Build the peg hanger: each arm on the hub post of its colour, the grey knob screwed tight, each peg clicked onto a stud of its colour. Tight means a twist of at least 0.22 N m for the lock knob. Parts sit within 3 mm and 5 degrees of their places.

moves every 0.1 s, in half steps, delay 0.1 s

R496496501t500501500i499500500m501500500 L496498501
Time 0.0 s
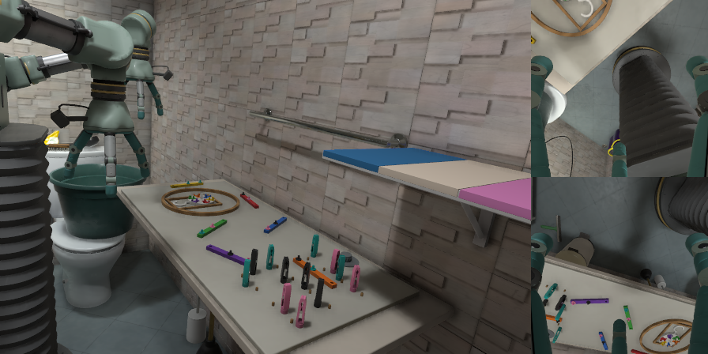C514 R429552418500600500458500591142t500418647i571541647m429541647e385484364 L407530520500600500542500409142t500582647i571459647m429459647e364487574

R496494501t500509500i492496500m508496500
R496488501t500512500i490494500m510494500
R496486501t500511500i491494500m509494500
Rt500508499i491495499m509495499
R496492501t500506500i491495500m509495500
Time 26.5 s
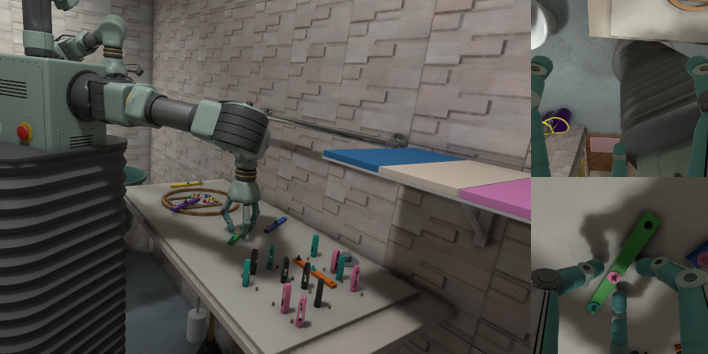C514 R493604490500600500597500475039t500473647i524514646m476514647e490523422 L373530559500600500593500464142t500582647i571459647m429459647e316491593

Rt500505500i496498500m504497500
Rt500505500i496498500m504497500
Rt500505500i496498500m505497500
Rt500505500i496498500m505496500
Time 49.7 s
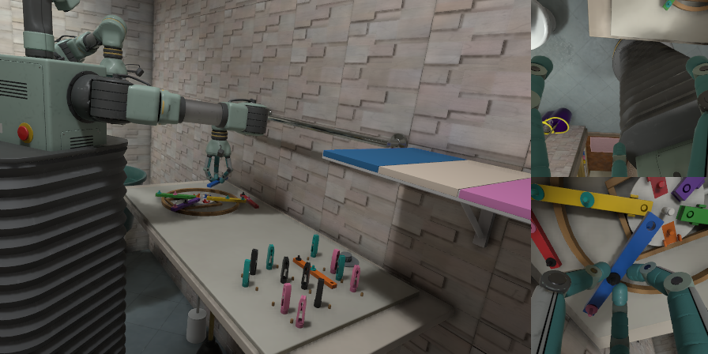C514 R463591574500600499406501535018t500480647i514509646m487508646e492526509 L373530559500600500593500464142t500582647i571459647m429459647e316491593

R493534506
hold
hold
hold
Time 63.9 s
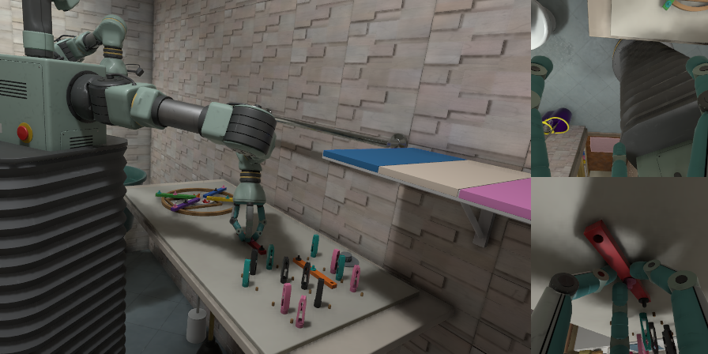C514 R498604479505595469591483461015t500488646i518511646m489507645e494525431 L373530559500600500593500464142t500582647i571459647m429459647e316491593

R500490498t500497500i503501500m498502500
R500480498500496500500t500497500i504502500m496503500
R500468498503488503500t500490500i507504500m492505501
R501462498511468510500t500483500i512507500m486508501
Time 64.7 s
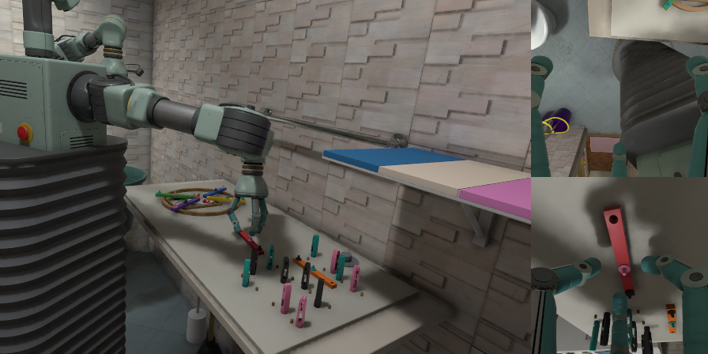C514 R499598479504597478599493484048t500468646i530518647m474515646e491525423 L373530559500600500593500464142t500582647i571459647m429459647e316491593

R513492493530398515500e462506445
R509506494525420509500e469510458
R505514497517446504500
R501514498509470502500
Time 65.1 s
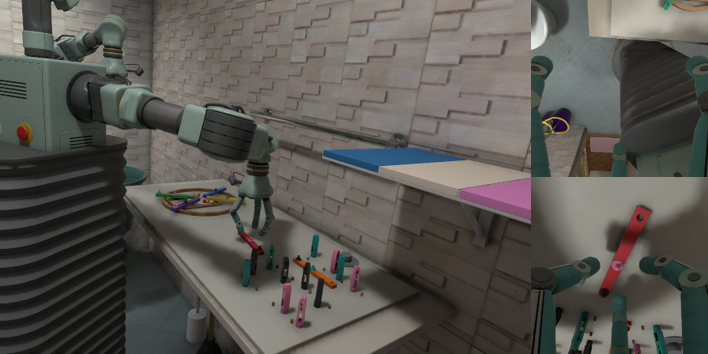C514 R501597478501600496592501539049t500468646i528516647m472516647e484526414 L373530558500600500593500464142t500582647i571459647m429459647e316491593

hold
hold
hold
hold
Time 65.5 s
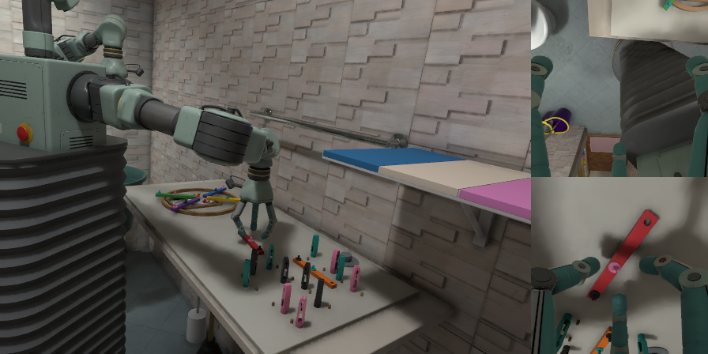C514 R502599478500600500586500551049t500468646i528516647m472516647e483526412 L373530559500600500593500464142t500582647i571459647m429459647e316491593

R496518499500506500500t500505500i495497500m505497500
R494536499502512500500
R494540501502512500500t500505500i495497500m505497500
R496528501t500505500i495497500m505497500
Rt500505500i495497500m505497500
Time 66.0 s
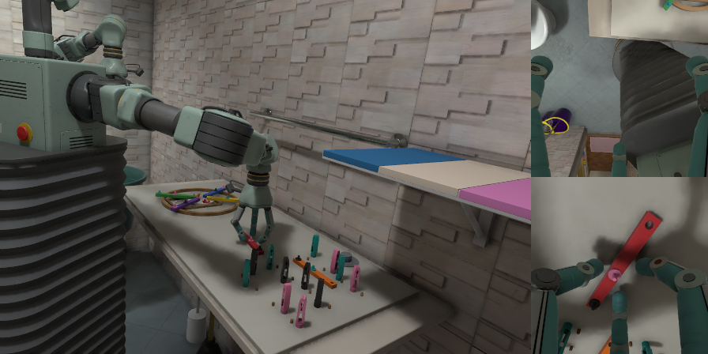C514 R502603478500600500588500547039t500473646i524514647m477514647e483527412 L373530559500600500593500464142t500582647i571459647m429459647e316491593

Rt500505500i495497500m505497500
Rt500505500i495497499m505497499
Rt500505500i495497499m506497499
Rt500505500i495498500m506497499
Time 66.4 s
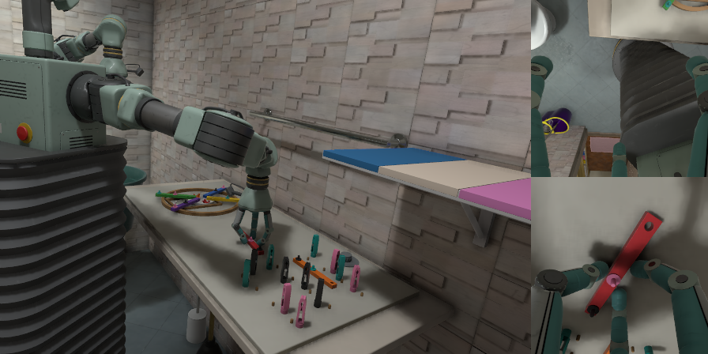C514 R502605479501600500589499545028t500479646i519510647m479512647e483527413 L373530558500600500593500464142t500582647i571459647m429459647e316491593

R496500499t500499500i500501500
Rt500499500i501500500m505497500
Rm505497500
Rm506497500
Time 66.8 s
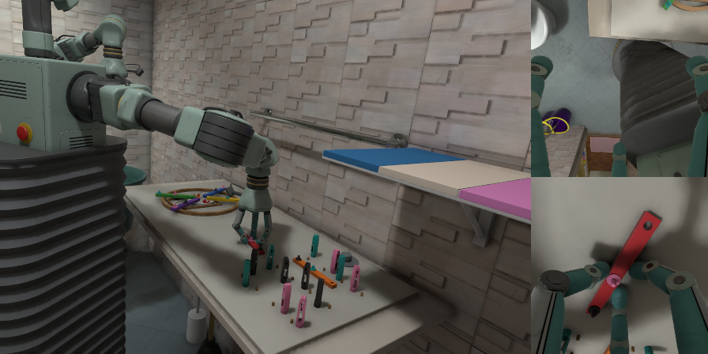C514 R502605479501600500589499545025t500479647i517510647m482510647e484527413 L373530558500600500593500464142t500582647i571459647m429459647e316491593

R496498499m507496499
R494484499m507496499
R493466504m508496499
R486454518t500504499i497498499m503498498e506498509
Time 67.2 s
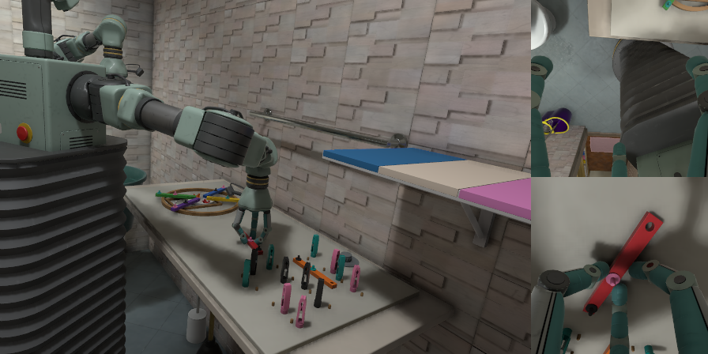C514 R502603479500600500589500546022t500479647i518510647m487508648e483527413 L373530559500600500593500464142t500582647i571459647m429459647e316491593

R473452535500498500500t500506498i495497498m503497498e516500523
R457464563500496500500t500507498i494497498
R445474587500494500500t500505498i496497499m502496498
R435482606500492500500i498497499
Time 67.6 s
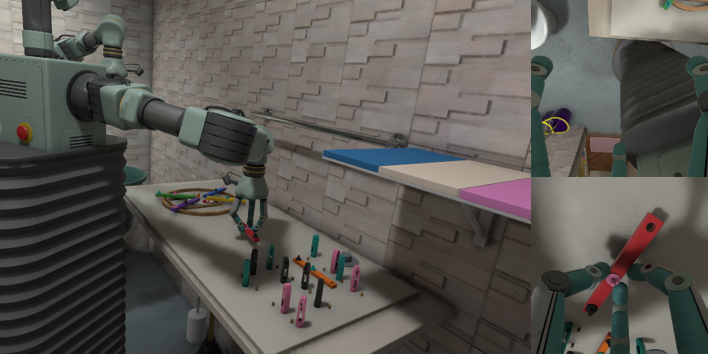C514 R498597485500600500589500547018t500480647i514509646m488508647e485527415 L373530558500600500593500464142t500582647i571459647m429459647e316491593

R431486615500492500500i500497499m502495498
R427486618500492500500
R425488618500492500500
R425486616500492502500
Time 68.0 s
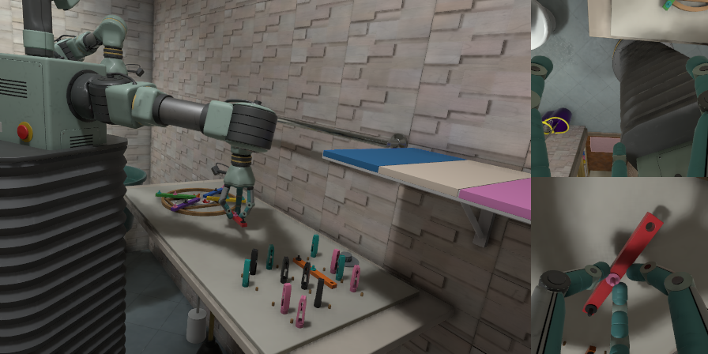C514 R487596503500600500586500550018t500480647i515509646m488508647e495523432 L373530559500600500593500464142t500582647i571459647m429459647e316491594

R425486616500490502500
R425486618
R429488616502492500500
R436492602502492500500
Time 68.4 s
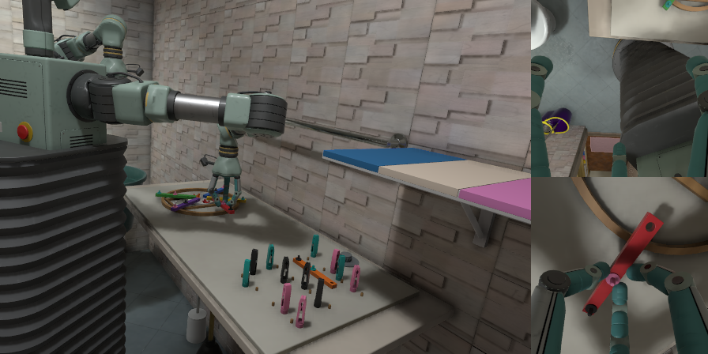C514 R476594522500600500584500554018t500480647i515509646m488508647e501518456 L373530559500600500593500464142t500582647i571459647m429459647e316491594

R446496585
R460508557
R475518533500498500500
R487518513
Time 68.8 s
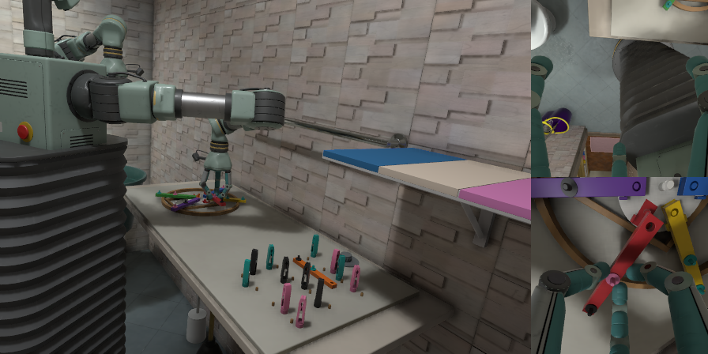C514 R468594535500600500582500557018t500480647i515509646m488508647e502516476 L373530559500600500593500464142t500582647i571459647m429459647e316491593

hold
R498502500
hold
hold
R498500500502496500500
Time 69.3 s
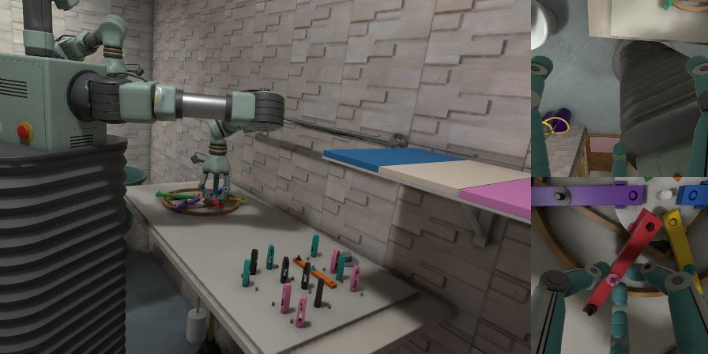C514 R467597537500600500582500557018t500480647i515509646m488508647e501517479 L373530558500600500593500464142t500582647i571459647m429459647e316491593

R500504500502492501500
R500506500
R500508500
R498508499500498500500
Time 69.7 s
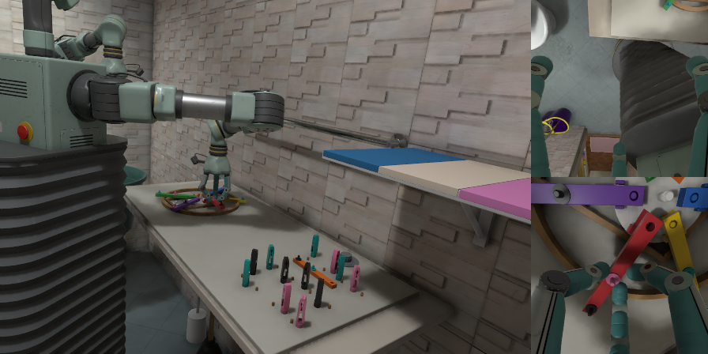C514 R467598537499600501580500560018t500480647i515509646m488508647e501518478 L373530559500600500593500464142t500582647i571459647m429459647e316491593

R498512499
R498514499
R498516499
R498512499
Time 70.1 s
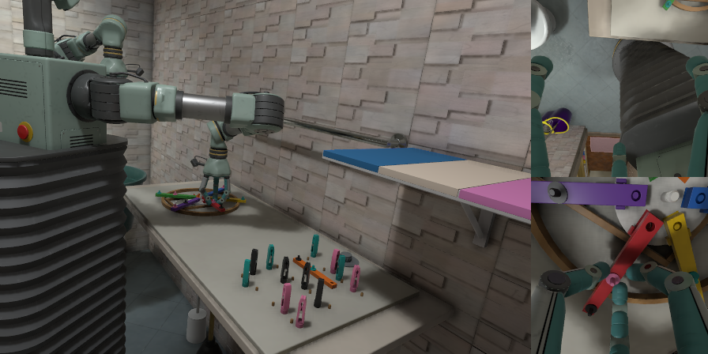C514 R467600537499600501580500560018t500480647i514509646m488508647e501519479 L373530559500600500593500464142t500582647i571459647m429459647e316491593

hold
hold
hold
hold
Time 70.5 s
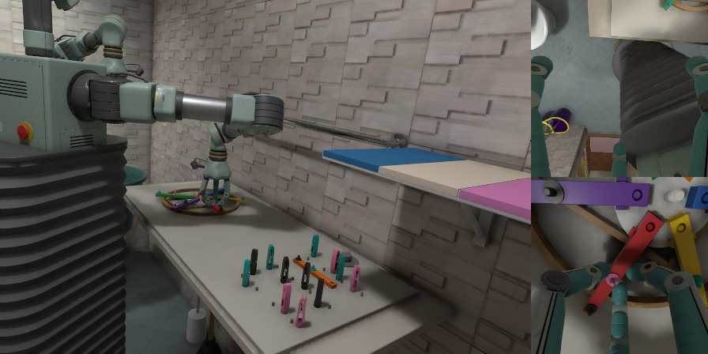C514 R467601537499600501580500560018t500480647i515509646m488507647e501519479 L373530559500600500593500464142t500582647i571459647m429459647e316491593

Rt500503499i500499500m501498499
R498494499t500501500i500499500m501500500
Rt500498500i501501500m499501500
R498490499t500497500i503501500m497501500
R500478498500502500500t500496500i504502500m496502500
R503466493500506500500t500493499i508504500m489505500
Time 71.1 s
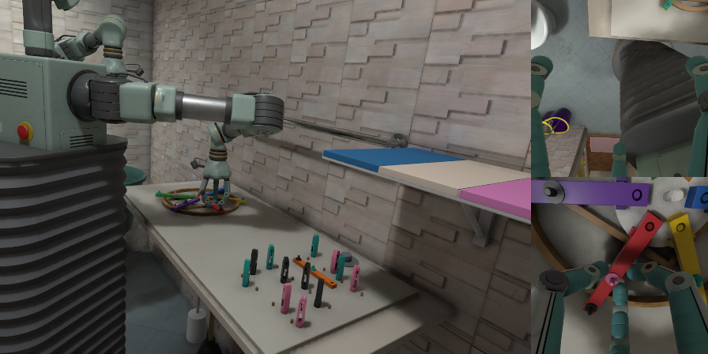C514 R467601537499600501580500560022t500477647i516510646m487509647e501519479 L373530559500600500593500464142t500582647i571459647m429459647e316491593

R515462476500522500500t500490500i511506501m486508500
R531466456498542500500t500493500m488506500
R551474428498570499500t500496500
R569482408498592499500
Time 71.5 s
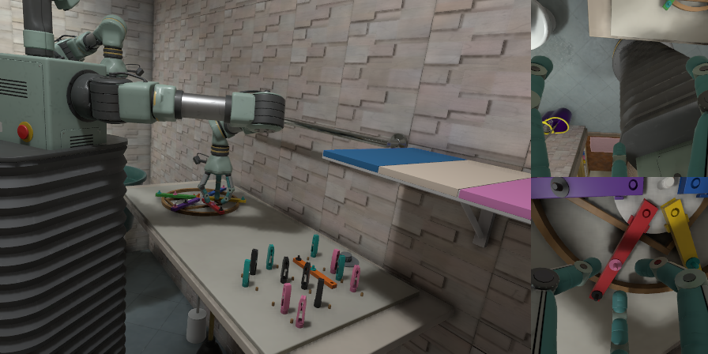C514 R469596534499600501585500553044t500468647i525515646m475515647e502518474 L373530559500600500593500464142t500582647i571459647m429459647e316491593

R579488393500606498500
R584490388500612498500
R586492385500616498500
R585492383498616499500e462520367
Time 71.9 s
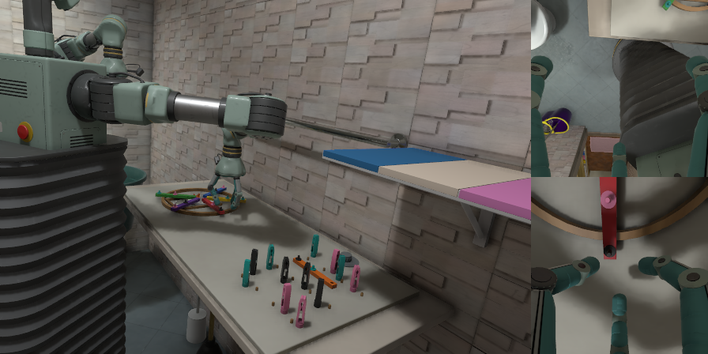C514 R481594519500600500600500502048t500467647i527516647m472516647e501519453 L373530558500600500593500464142t500582647i571459647m429459647e316491594

R586490385498616499500e458522374
R588490385500616498500e454526383
R588490385500616498500e450528395
R587492383500616498500e448528403
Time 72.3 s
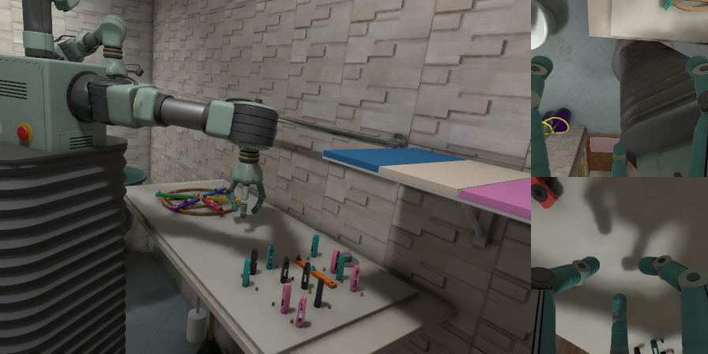C514 R498593499500600500576500435049t500467647i527516647m472516647e493524427 L373530559500600500593500464142t500582647i571459647m429459647e316491593

R585492383500616498500
R585492383500616498500
R585490383500616498500e460516446
R586490385500616498500e465520455
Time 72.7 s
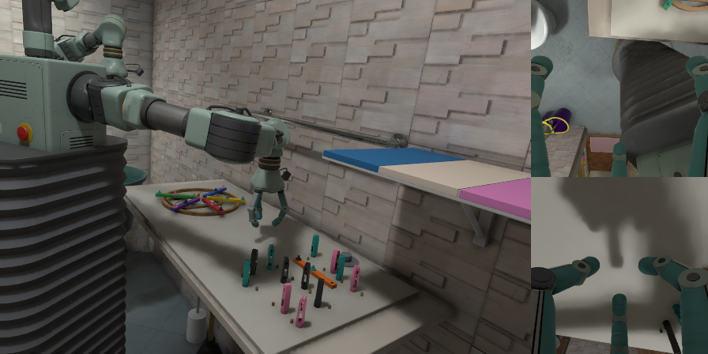C514 R510592483500600499530499405049t500467647i527516647m472516647e486527417 L373530558500600500593500464142t500582647i571459647m429459647e316491593

R586490385499616496500e468518462
R586490385499616496500e478516474
R584490386497614497500e484514483
R579494393500608498500e489512490
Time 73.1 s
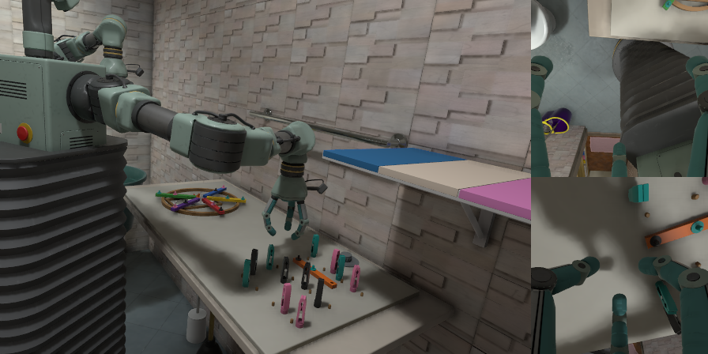C514 R524591464501600499466499406049t500467647i527516647m472516647e480530409 L373530558500600500593500464142t500582647i571459647m429459647e316491593

R565510411500590498500e496518499
R550528433502566500500e499524504
R529542458502540500500
R513546478
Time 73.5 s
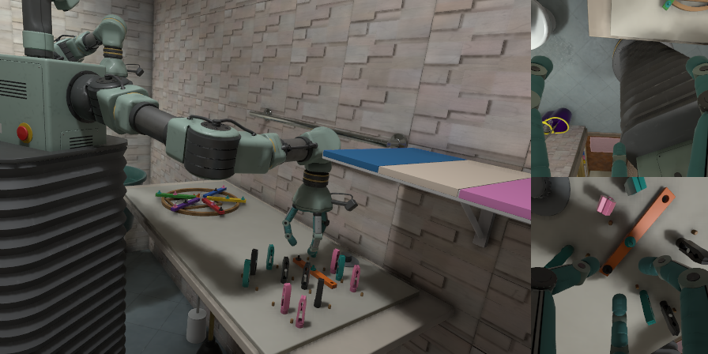C514 R537593448500600499421499438049t500467647i527516647m472516647e479533408 L373530558500600500593500464142t500582647i571459647m429459647e316491593

R502532491502506500500
hold
hold
hold
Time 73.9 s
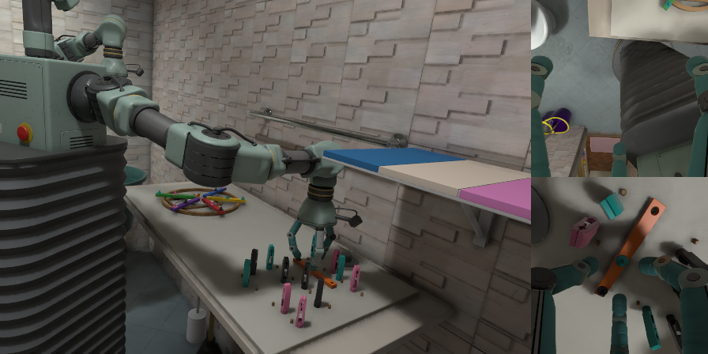C514 R538599447500600500418500443049t500467647i527516647m472516647e479535409 L373530559500600500593500464142t500582647i571459647m429459647e316491593

R498498500
hold
hold
R496518499t500506500i495497500m505497500
R493534497
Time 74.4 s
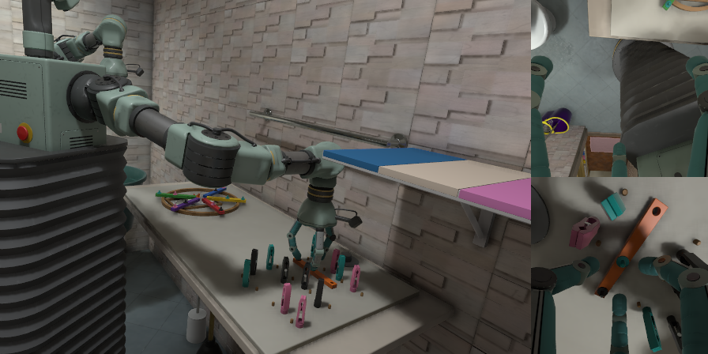C514 R538599447500600500418500442047t500468647i527515647m473516647e479536409 L373530559500600500593500464142t500582647i571459647m429459647e316491593

R493538496m505497500
R495526497t500506500i495497500m505497500
R496512499t500505500i495497500m505497500
Rt500505500i495497500m505497500
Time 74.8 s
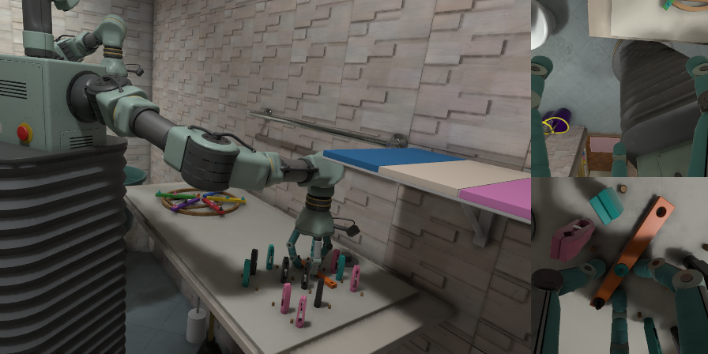C514 R538605446500600500418500442033t500476647i522512647m478513647e478538409 L373530558500600500593500464142t500582647i571459647m429459647e316491593

Rt500506500i495497500m505497500
Rt500505500i494497500m506497500
Rt500505499i494497499m506497499
Rt500500499i498499499m507496499
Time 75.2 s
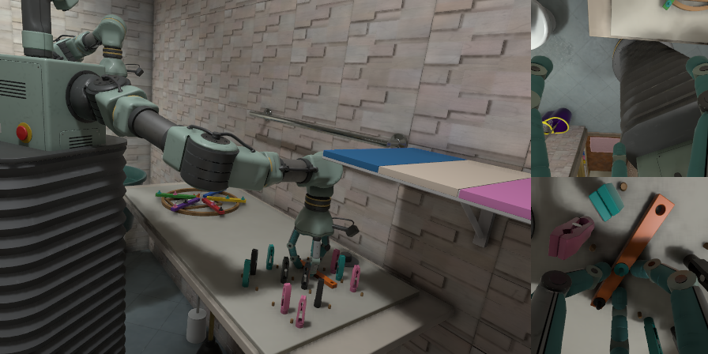C514 R537604447500600500418500442026t500481647i519511648m481511648e478537409 L373530559500600500593500464142t500582647i571459647m429459647e316491593

Rm507496499
hold
Rm506495499
R501498496m506495499
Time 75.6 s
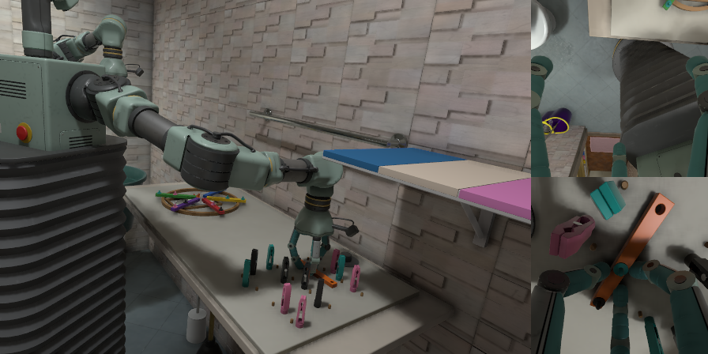C514 R537604447500600500418500442023t500480646i518510647m485510648e478537409 L373530559500600500593500464142t500582647i571459647m429459647e316491593

R501482496t500500501m506495499
R498464500m504496499e500494498
R482452519t500504498i495497498m504496497e499490496
R465452541t500506497
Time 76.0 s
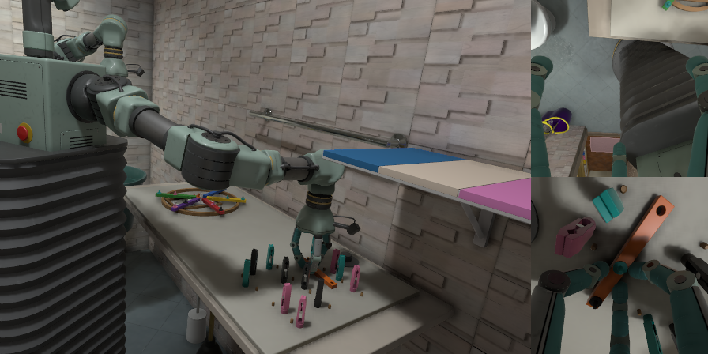C514 R538602447500600500418500442021t500478648i518510647m489508648e478537409 L374530558500600500593500464142t500582647i571459647m429459647e316491593

R442464567t500507497i494497498m503497497
R427476589t500505498i497498499m503497498
R416484604e512508516
R409488612t500504499i499497500m503496499e518512524
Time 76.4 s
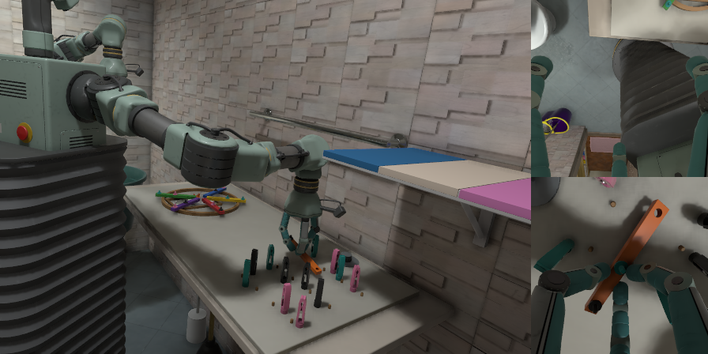C514 R529597457500600500418500442017t500480646i514509646m489508646e478536408 L373530559500600500593500464142t500582647i571459647m429459647e316491593

R408488614
R406488615
R405486613
R405486613t500505498i499497499m501496499
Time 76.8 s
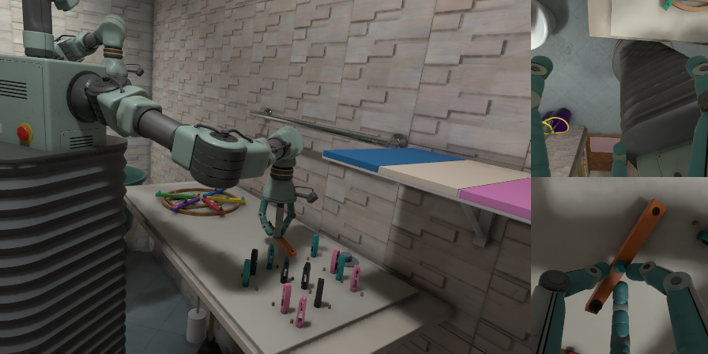C514 R515596476500600500418500442017t500480647i514508646m490508647e481537412 L373530559500600500593500464142t500582647i571459647m429459647e316491593

R406486615e556454573
R408488614e560442591
R406490615e564430604
R406488615e559432618
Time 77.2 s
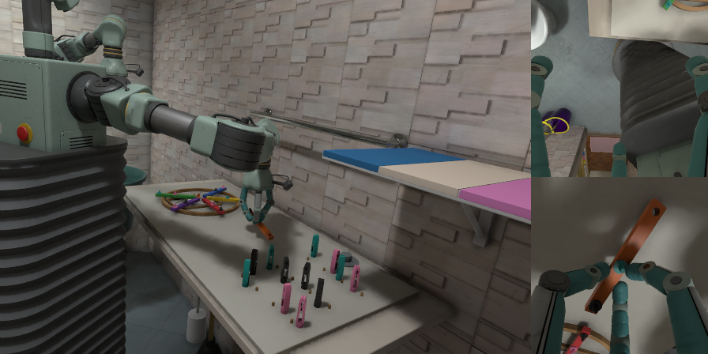C514 R500594494501600499418500442017t500480647i515508646m489507647e490531423 L373530559500600500593500464142t500582647i571459647m429459647e316491593

R404490615e554434631
R404488615e548440643
R404488615e538448653
R406488615e526454660
